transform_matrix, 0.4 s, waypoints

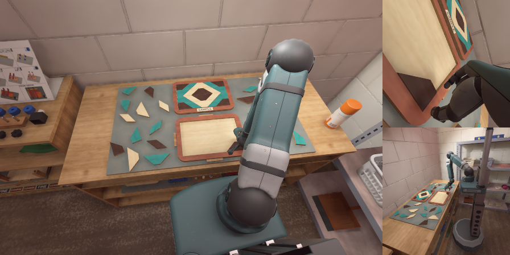R 385 -202 74, -9 -38 -92, 100 -1 -10, 30, tips 15 16 124, 15 78 125, 6 43 73. Base. Head -13 57. Camera 7 159 906, 53 -12 -84, -22 -98 0
matrix: -0.029 0.995 -0.093 0.385 0.924 -0.009 -0.382 -0.202 -0.381 -0.097 -0.920 0.074; gripper: 0.030; thumb: 0.015 0.016 0.124; index: 0.015 0.078 0.125; middle: 0.006 0.043 0.073
base: 0.000 0.000 0.000
head: -0.220 1.001

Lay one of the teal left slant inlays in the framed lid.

matrix: 0.382 0.921 -0.070 0.404 0.897 -0.388 -0.213 -0.278 -0.224 0.018 -0.975 0.090; gripper: 0.031; thumb: 0.015 0.015 0.124; middle: 0.006 0.044 0.074
head: -0.219 1.000
